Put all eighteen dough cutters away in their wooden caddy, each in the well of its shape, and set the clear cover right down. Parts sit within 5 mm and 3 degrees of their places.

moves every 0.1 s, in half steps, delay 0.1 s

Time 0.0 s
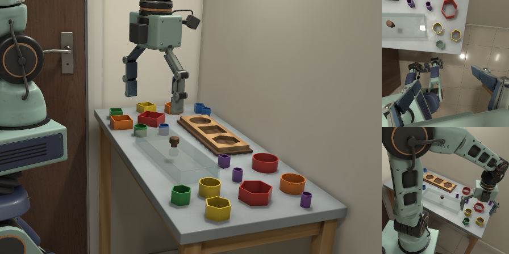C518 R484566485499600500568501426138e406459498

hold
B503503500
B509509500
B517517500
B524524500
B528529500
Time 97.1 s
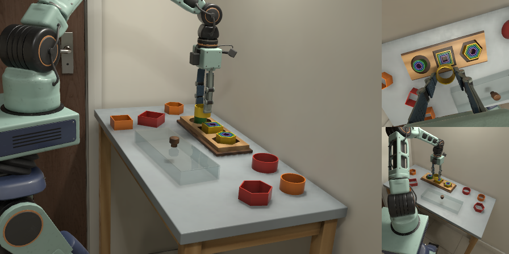C518 R516600620500600499538499407052e439494598

R499502585504500501500e504536525
R498512562e507530517
R498522538
R499522518
R501516508
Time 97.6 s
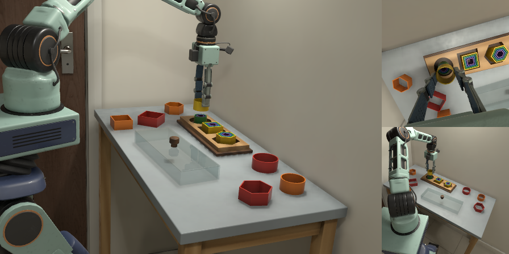C518 R515602640500600500538500407052e440504604

R502510502
R500506500
hold
hold
hold
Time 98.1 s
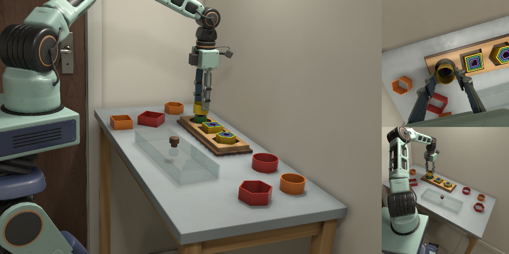C518 R515605641500600501538501407052e441505605

R500504500
R500510500
R500520500
R500528500
R500532498
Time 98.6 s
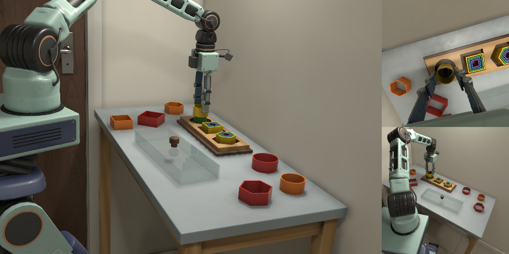C518 R515608642500600501538501407052e441506605

R500532498
R500528500
R500520500
R500512500
R500506500500500500510
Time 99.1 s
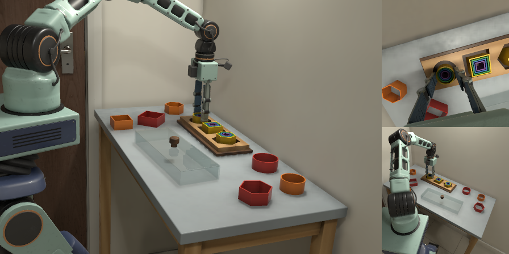C518 R515615641500600501538501407052e442509606

hold
hold
hold
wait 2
R500482500
R496466499
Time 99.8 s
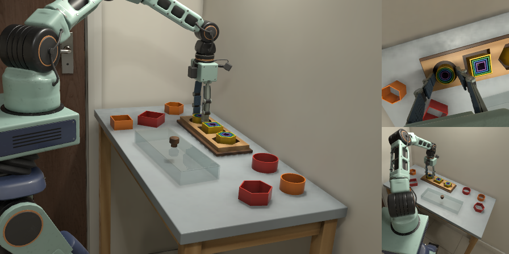C518 R515616641500600501538501407062e443510607

R478456497
R454460495
R428474493e438454496
R411490488498500500514e426454496
R401500486e427456490
